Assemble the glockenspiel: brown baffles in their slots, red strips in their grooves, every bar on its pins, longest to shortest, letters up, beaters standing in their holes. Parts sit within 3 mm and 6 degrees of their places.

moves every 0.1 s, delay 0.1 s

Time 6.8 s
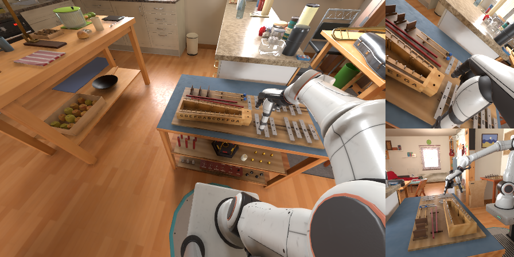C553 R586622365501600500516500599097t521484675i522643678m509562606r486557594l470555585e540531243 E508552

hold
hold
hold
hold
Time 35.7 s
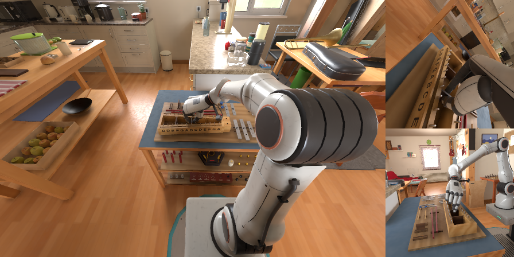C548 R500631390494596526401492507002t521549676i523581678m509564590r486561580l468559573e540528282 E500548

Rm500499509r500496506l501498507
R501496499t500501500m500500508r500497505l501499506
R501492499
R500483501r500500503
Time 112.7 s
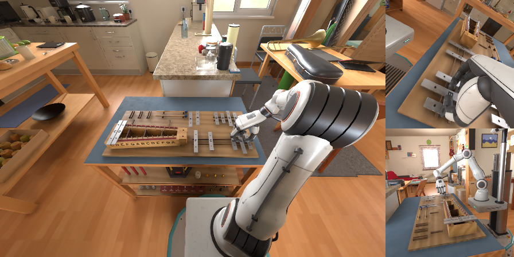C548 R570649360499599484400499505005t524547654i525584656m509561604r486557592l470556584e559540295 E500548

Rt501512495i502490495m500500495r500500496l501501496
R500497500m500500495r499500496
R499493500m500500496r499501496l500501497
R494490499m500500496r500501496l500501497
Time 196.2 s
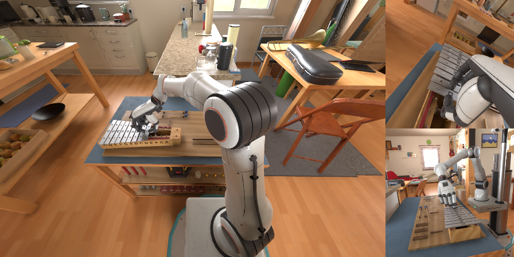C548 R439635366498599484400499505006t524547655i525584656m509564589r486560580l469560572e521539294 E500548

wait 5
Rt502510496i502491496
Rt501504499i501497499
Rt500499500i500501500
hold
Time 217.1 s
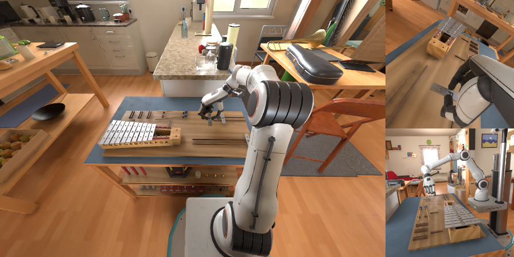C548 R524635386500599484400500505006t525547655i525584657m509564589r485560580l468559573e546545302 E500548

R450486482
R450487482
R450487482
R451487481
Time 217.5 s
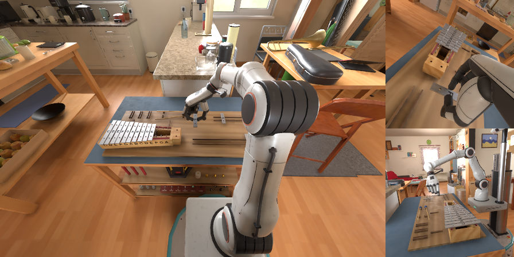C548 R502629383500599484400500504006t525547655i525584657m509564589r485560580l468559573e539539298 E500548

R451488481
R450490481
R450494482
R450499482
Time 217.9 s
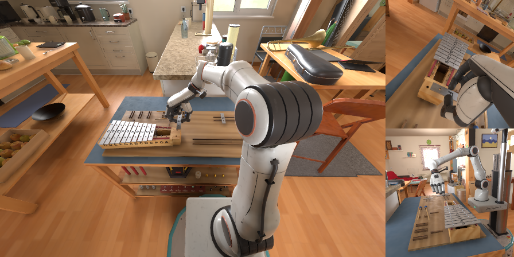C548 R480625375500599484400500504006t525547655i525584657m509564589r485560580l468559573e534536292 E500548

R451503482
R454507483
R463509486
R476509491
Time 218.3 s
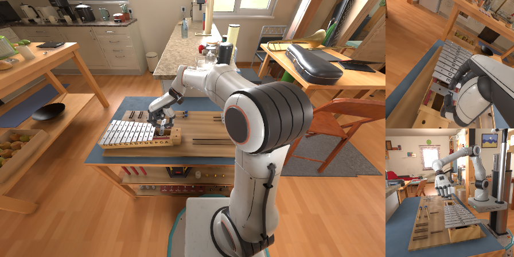C548 R459628368500599484400501504006t525547655i525584657m509564589r485560580l468559573e529536289 E500548

R488506496
hold
hold
hold
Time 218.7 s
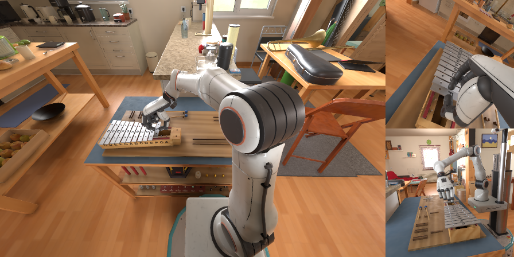C548 R454630366499599484400500504006t525547655i525584657m509564589r485560580l468559573e527537290 E500548

R501499499
hold
R499500499499500501500
R498502500498500502500
R498503500498500502500
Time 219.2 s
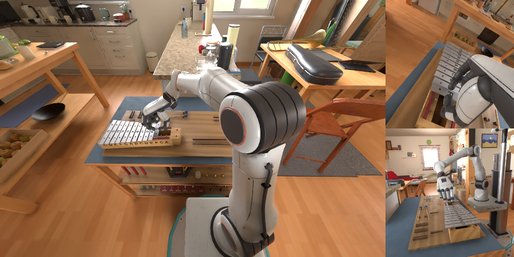C548 R453630366498599484400499504006t525547655i525584657m509564589r485560580l468559573e527537290 E500548

R499503500498500501500
R499502499
R500502499
R501503499
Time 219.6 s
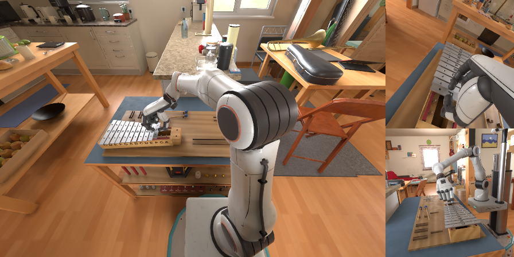C548 R452632366497598481400497504006t525547655i525584657m509564589r485560580l468559573e526538292 E500548

R501504499
R501504499
R501503499
R501504499
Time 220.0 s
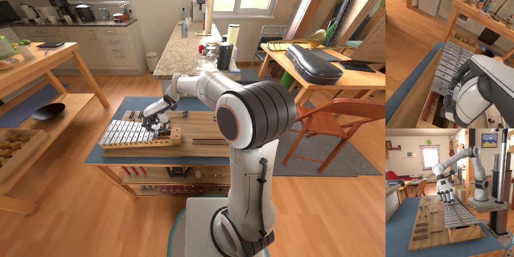C548 R452634366496598481400497504006t524547655i525584657m509564589r485560580l468559573e526538293 E500548

R501504499
R501499499
hold
hold
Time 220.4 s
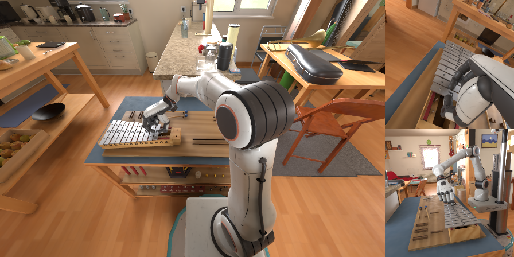C548 R452635366496598481400497504006t524547655i525584657m509564589r485560580l468559573e526538293 E500548

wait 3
Rt501511495i502490495r500501499
Rt501505498i501496498
Rt500499500i500501500r500499500
Rr500499500
Rt500498500i500502500
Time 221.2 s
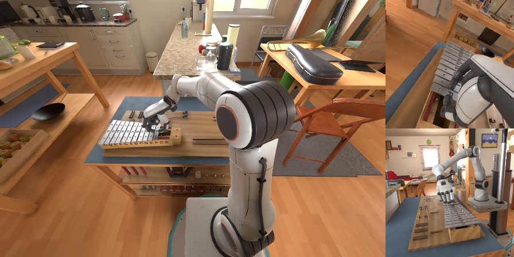C548 R452635366496598481400497504006t525547655i526584657m509564589r486561579l468559572e526538293 E500548

R501499500t500497500i499503500
Rt500496500i499505500
Rt500498500
R501499499i499504500
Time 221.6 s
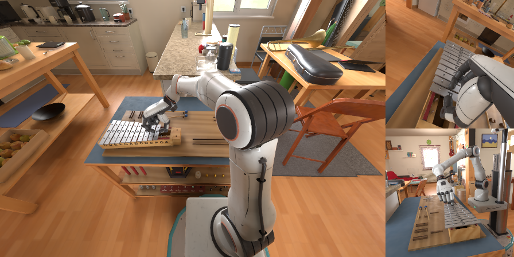C548 R452635366496598481400497504011t524544655i525587657m509564589r486560580l468559572e526538293 E500548

hold
hold
R501496499i500500501
R501492499
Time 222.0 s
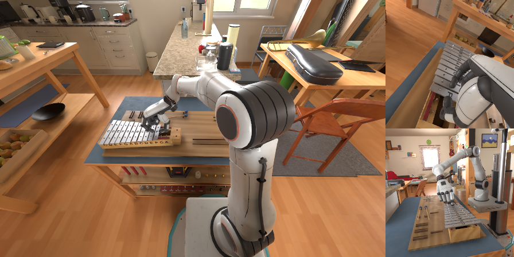C548 R452634366496598481400497504013t524543655i525590656m509564589r486560580l468559572e526538293 E500548

R510488499m500498505r500500504l500499502
R522488499t500501500m500499508r500499505l501497507
R536492498i500499499m500499508r500498511l501498505
R548498498m499500509r500498508l502497505
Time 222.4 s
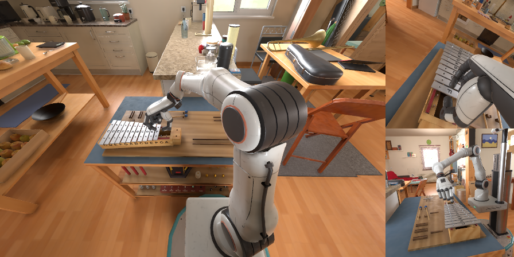C548 R459630366496598482400497505012t524543655i525590657m509563596r486559584l469557577e528537290 E500548

R554502498m499499507r500499507l501498504
R555504498500500499500m500500503l501498504
R555504498m500500503r500500503
R554504498m500500503l501501502
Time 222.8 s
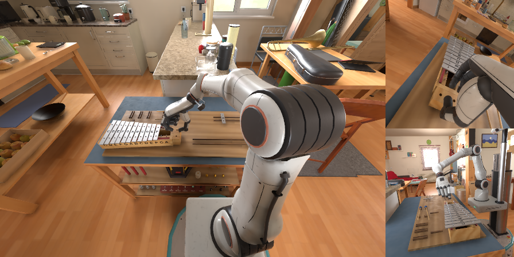C548 R482631365495598483400496505011t525544655i525590657m509562602r486557593l470554582e535534285 E500548

R555504498
R555504498500499498500l500501502
R555505498
R555505498
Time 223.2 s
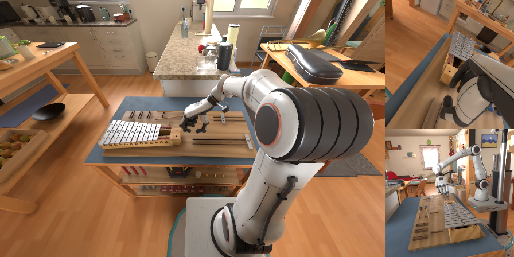C548 R506633364496599483400496505011t525544655i525590657m509562605r486557594l470555584e540534283 E500548

R554505498
R554505498
R555505498500499498500
R555504498
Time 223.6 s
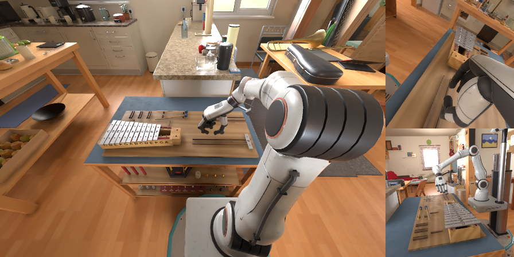C548 R530636363496599484400496505011t525544655i525590657m509562605r486557594l470555585e544534284 E500548

R554505498
R555507499499500498500
R554509499
R554511498500500498500
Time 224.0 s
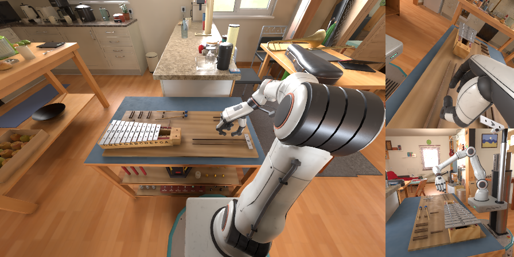C548 R553638362496599484400497505011t525544655i525590657m509562605r486557594l470555585e551536288 E500548

R552512498
R549512498500499498500
R539510499
R528507499
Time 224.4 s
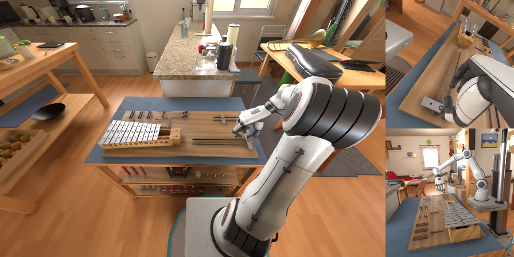C548 R575643361497599485400498505011t525544655i525590657m509562605r486557594l470555585e559540294 E500548

R515504499
R505502500
hold
hold
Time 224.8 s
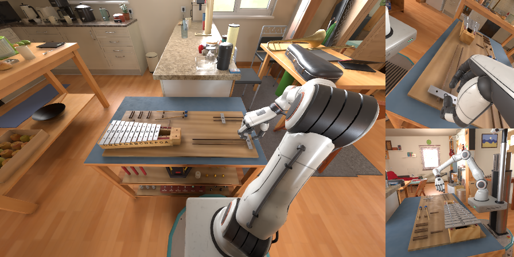C548 R581645361498599484400498504011t525544655i525590657m509562605r486557594l470555585e563542296 E500548

R499499499
R500500498
R500501497500501500500
R501502496
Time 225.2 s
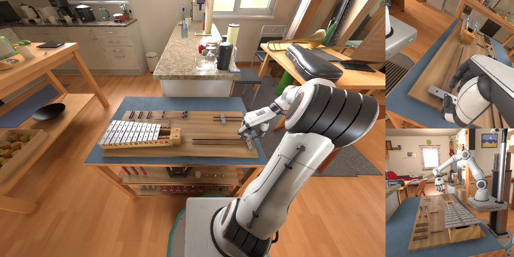C548 R581645361498599484400499504011t525544655i525590657m509562605r486557594l470555585e563542296 E500548

R501503496
R500504497
R499504499
R500504500
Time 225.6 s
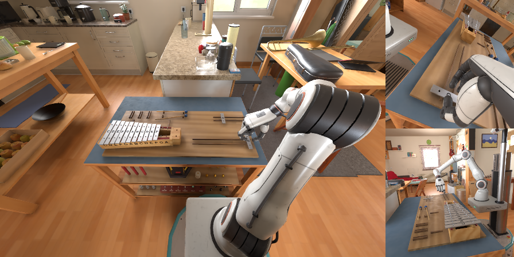C548 R581647360498599484400499505011t525544655i525590657m509562605r486557594l470555585e563542296 E500548

R500504499
R500504499
R500504499
hold
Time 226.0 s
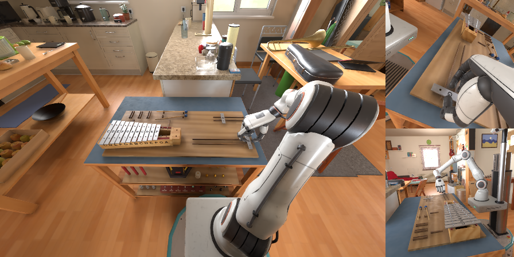C548 R581649360498599484400499505011t525544655i525590657m509562605r486557594l470555585e564542297 E500548

hold
Rt500501500i500499500
Rt500505500i501495500
hold
Ri501495500
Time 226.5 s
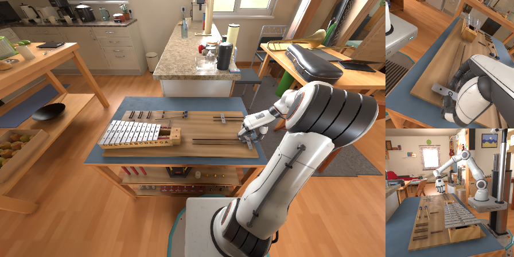C548 R581649360498599484400499505009t525545655i525589657m509562605r486557594l470555585e564542297 E500548

Rt500502500i500495500
Rt500499499i500499499
R500500500t500503498i500495497m500500497r500500497l501501498
Rt501508496i502491495m500499495r500500496l501501496
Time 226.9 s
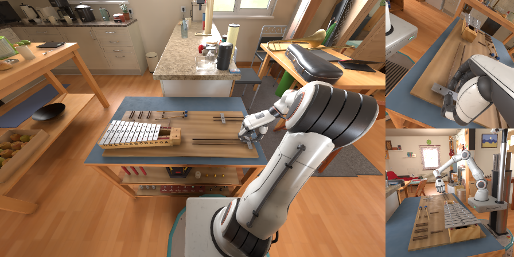C548 R581649360498599484400499505004t525548655i525585657m509562605r486557594l470555585e564542297 E500548

Rt501510495i502490495r500500496
Rt501512495i502489495m500500495r500500496l501501496
Rm500500495r500500496l501501497
R499497499r500500496l501501497
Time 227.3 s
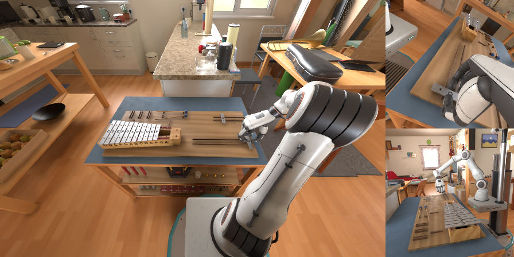C548 R581649360498599484400499505004t525547655i526584656m509561600r486557589l470556580e564542297 E500548

R498493499m500500496r500501496l500500497
R490490500m500500496r500501496l500500497
R479489500m500500496r500501496l500501497
R466489501m500501496r499501496l500501497
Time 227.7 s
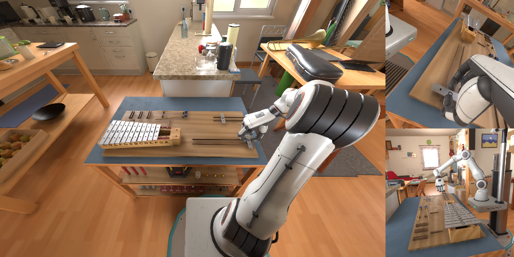C548 R579647360498599484400499505004t525547655i525584657m509561594r486558584l470557576e562541296 E500548

R455489501
R450489501m500502498r499502498l500501498
R449489501
R449489502
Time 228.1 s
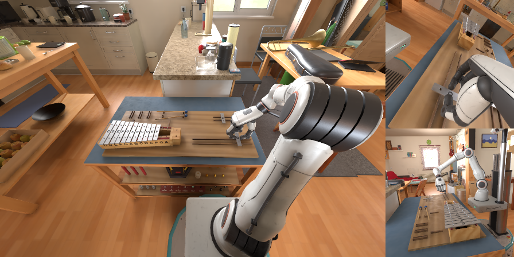C548 R561643361499599484400500505005t525547655i525584657m509563590r486559581l469559573e554537291 E500548

R450490502m500501499r500502499
R449490501
R449489501
R450489501
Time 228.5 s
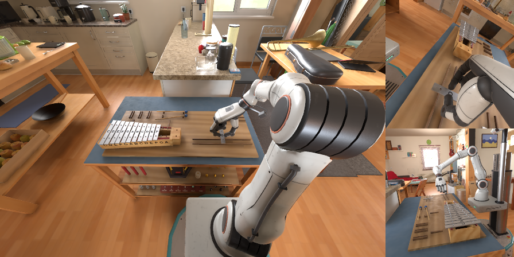C548 R539638362499599484400500505006t525547655i525584657m509564589r486561580l469559572e547535285 E500548

R449490502
R449490502
R449490502
R450489502
